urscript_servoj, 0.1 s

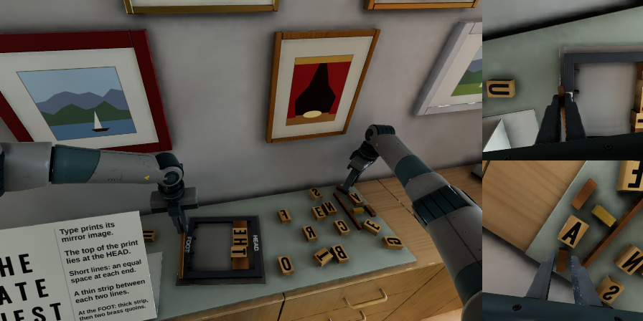R joints 56 43 -34 45 -124 86 142, 731 -593 60, 10 6 -99, -46 89 0, 29. L joints 92 19 -117 91 -90 63 69, 640 77 81, 1 0 -100, -5 -100 0, 8. Torso joints 896. Base. Camera 165 -19 720, 77 -16 -62, -20 -98 0
servoj([0.9711, 0.7471, -0.5889, 0.7852, -2.1710, 1.5019, 2.4700]) # right
rq_move(197) # right
servoj([1.6088, 0.3352, -2.0416, 1.5894, -1.5695, 1.1018, 1.1971]) # left
rq_move(238) # left
set_torso([0.896])
set_base([0.000, 0.000, 0.0000])

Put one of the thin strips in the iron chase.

servoj([0.9696, 0.7483, -0.5881, 0.7880, -2.1699, 1.5030, 2.4721]) # right
servoj([1.5871, 0.1807, -2.0048, 1.4771, -1.5550, 1.1241, 1.1741]) # left
rq_move(255) # left
set_base([0.000, 0.000, 0.0004])
